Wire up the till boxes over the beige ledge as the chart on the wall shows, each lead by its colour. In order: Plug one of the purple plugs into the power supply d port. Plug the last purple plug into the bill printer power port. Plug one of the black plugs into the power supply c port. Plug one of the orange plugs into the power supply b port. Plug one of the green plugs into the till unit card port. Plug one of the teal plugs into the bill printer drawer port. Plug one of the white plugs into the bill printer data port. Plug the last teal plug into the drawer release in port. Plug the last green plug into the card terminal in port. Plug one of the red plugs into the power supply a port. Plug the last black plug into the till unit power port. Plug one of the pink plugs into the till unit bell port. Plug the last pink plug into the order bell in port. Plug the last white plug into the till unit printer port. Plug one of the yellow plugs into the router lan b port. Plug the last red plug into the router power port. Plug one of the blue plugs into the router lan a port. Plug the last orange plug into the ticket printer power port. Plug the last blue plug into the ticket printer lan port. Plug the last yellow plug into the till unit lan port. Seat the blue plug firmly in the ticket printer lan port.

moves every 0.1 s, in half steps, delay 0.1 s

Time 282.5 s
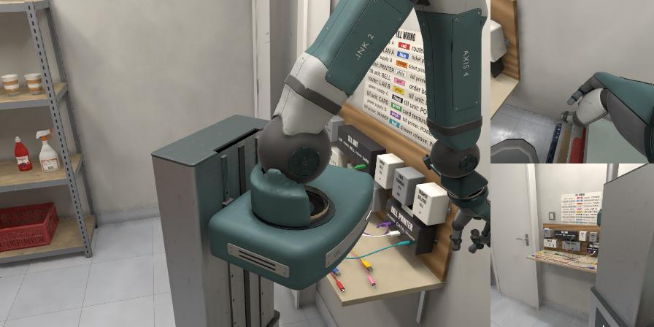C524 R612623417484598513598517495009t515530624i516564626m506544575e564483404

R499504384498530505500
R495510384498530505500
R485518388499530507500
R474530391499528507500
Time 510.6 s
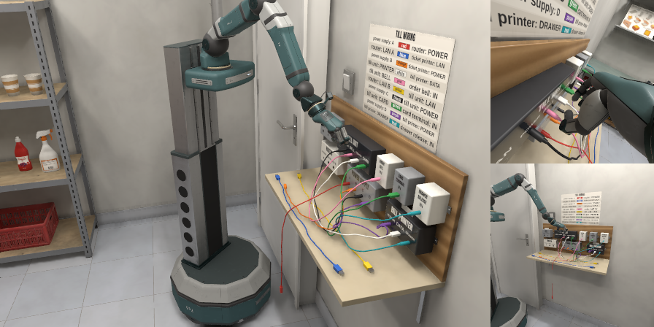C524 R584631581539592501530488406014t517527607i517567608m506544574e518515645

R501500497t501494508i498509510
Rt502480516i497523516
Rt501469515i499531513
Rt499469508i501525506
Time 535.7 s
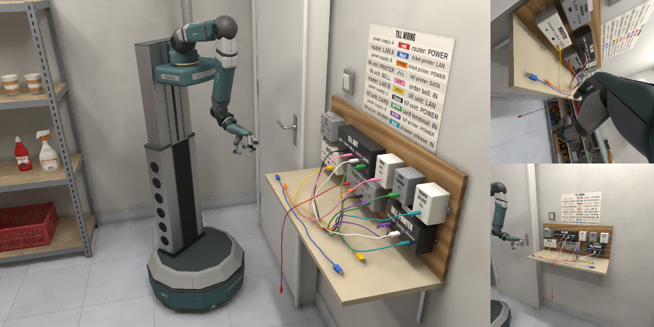C524 R499662638504586449582468453026t516517608i516573608m506543574e482538662

R507490412480492524500t500504499i500497499m500500501
R506490410480492524500m500500501
R507492412482492523500
R507492412482492523500t501502500
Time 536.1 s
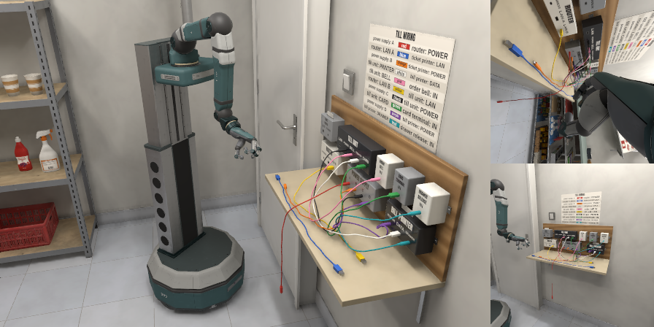C524 R500660618493577436590477463020t516522606i517570607m506543575e477535659

R507490412482490523500i500497499m500500499
R506490414483490525500t501507498i502492497m500500497
R506492414483490525500t500501500i500498500m500500499
R506492414483490525500i500503501m500500501
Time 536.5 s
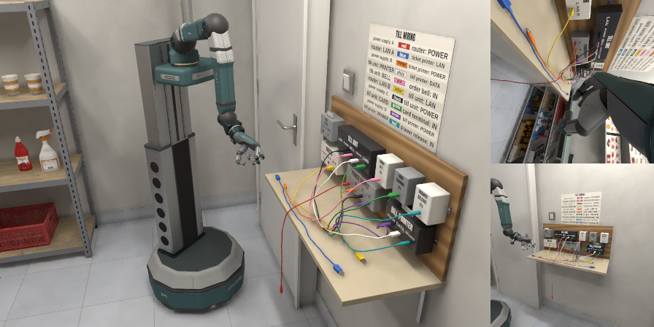C524 R501657599485566426595490472013t517527606i518565606m506543573e473535656

R506492421484490523500
R505494452490494513500
R502498484t500499500
hold
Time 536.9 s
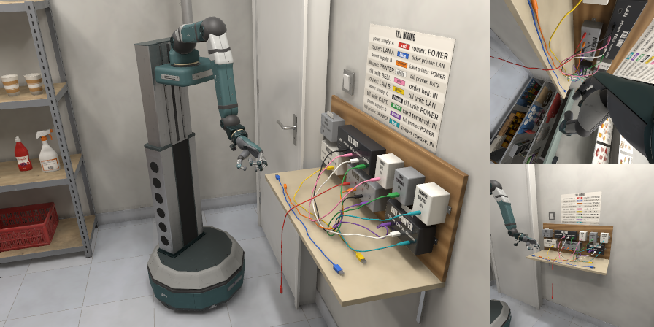C524 R502656585481556420597500477017t517525606i517570607m506543574e471538654

hold
hold
hold
R500502500
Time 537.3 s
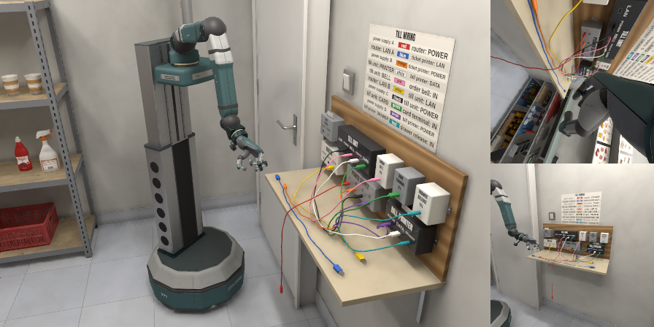C524 R502656585481556420597500477017t517524606i517570607m506543574e471538654

R500508500e500510500
R500516500e500518500
R500522500e500522500
R500528500e500528500
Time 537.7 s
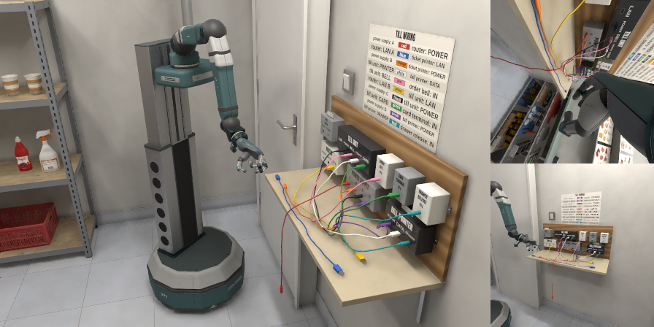C524 R502658585481556420597500477017t517524606i517570607m506543574e471540654

R500536500e500536500
R500540500e500542500
R500544500e500546500
R500550500e502550499
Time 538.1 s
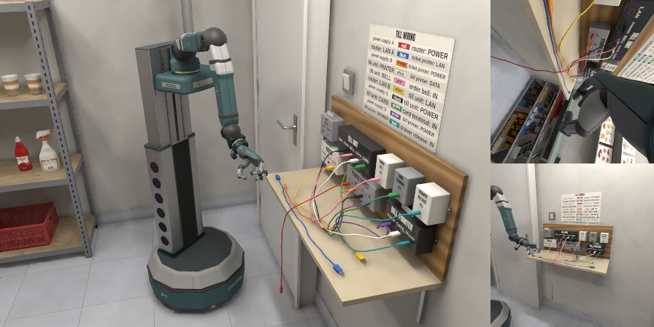C524 R502667585481556420597500477017t517524606i517570607m506543574e471548654

R500552500e501552497
R500544500e500544500
R500542500e500542500
R500538500e500540500
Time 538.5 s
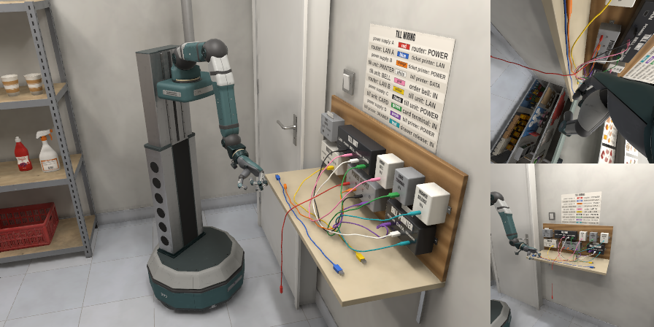C524 R502678585481556420597500477017t517524606i517570607m506543574e471561654

R500538500e500538500
R500536500e500538500
R500540500e500540500
R500540500e500540500
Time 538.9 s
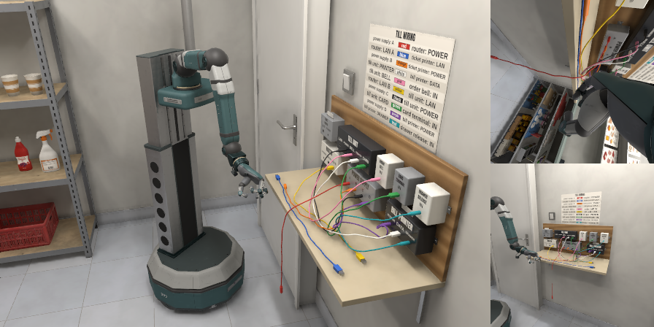C524 R502685585481556420597500477017t517524606i517570607m506543574e471567654

R500538500e500538500
R500536500e500538500
R498538501e500538500
R498538501e500540500
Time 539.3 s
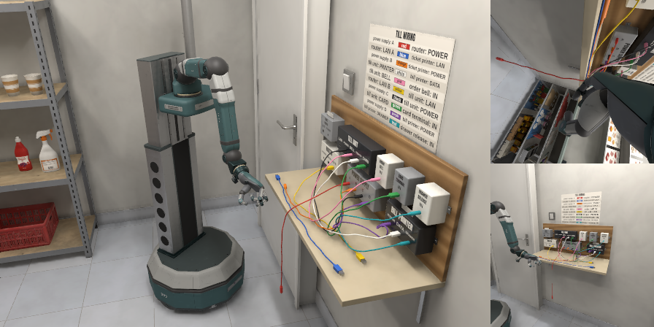C524 R502694585481556420597500477017t517524606i517570607m506543574e471575654

R500542500e500542500
R500542500e500544500
R500544500e500544500
R500542500e500544500
